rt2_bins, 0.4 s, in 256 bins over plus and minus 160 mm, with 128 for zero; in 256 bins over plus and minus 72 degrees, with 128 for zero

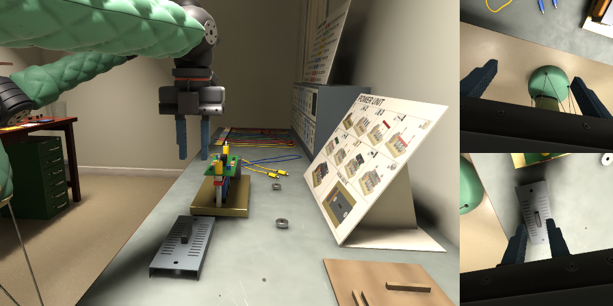R 753 -163 970, 0 0 -100, 100 -5 0, 30. L 671 309 1092, 0 1 -100, 0 -100 -1, 110. Camera 841 -711 1107, -4 97 -24, 100 4 1

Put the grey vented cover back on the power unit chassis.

0 123 97 73 128 128 128 186 128 128 128 128 128 128 1
